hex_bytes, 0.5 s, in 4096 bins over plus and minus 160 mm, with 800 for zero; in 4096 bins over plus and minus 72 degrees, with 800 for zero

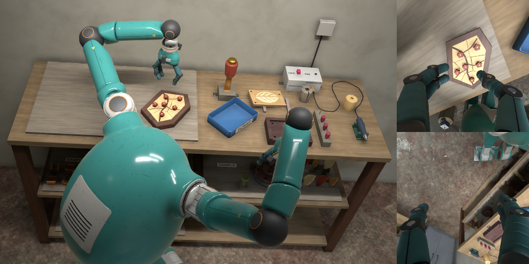R 349 1077 872, 0 100 0, -65 0 76, 126, tips 0 -75 146, 12 74 147, -12 74 147. L -9 1225 1459, 0 100 1, 84 1 -54, 51, tips 0 35 146, 12 -34 147, -12 -34 147. Base. Camera 2190, 7 72 69, 100 -9 0

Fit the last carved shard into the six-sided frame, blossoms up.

80080080080080080000080080080080080080080080080068690076B7FC8057FF866800800800800800800800800800800800800
